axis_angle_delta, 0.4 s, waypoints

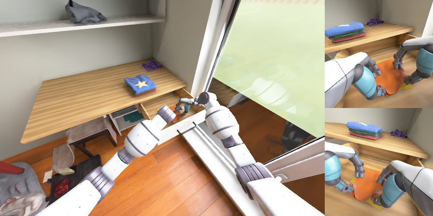R 805 -140 703, -17 34 -93, 89 46 1, 41, tips 21 27 153, 30 89 155, 6 88 155. L 758 -55 705, 17 -33 -93, -88 -47 0, 41, tips 21 -27 153, 30 -88 155, 6 -89 154. Base. Head 0 46. Camera 228 0 1353, 69 0 -72, 0 -100 0

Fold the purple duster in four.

right position: -0.6 -0.5 0.0; rotation: -0.37 0.93 -0.05 2.4; gripper: 4.1; thumb: 0.0 0.0 0.0; index: 0.0 0.0 0.0; middle: 0.0 0.0 0.0
left position: -0.7 -0.4 -0.1; rotation: -0.49 0.85 -0.22 2.3; gripper: 4.1; thumb: 0.0 0.0 0.0; index: 0.0 0.0 0.0; middle: 0.0 0.1 0.0
base: 0.0 0.0 0.0
head: 0.1 0.0
